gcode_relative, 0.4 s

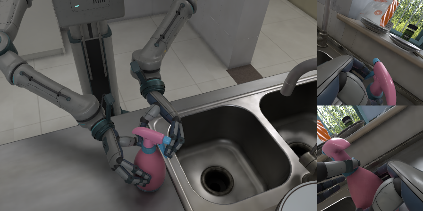R 766 0 83, 44 83 -34, 88 -47 0, 72, tips 15 7 122, 21 94 122, 4 95 123, -12 96 120, -28 92 103. L 775 12 160, 63 -63 -46, -70 -72 3, 58, tips 16 -14 122, 21 -84 123, 4 -90 123, -13 -82 120, -28 -83 106. Camera 1151 -126 713, -65 25 -72, 35 94 1

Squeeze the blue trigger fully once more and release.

T1 G91 G1 X0.0 Y0.0 Z0.0 A0.0 B0.0 C0.0 S56.9
T2 G91 G1 X1.8 Y1.8 Z1.5 A0.4 B-0.4 C0.1 S47.4
T2 M100 (thumb) -1.4 27.0 7.8
T2 M100 (index) 0.9 -22.0 2.8
T2 M100 (middle) -0.1 -6.2 0.7
T2 M100 (little) 0.1 1.0 0.0
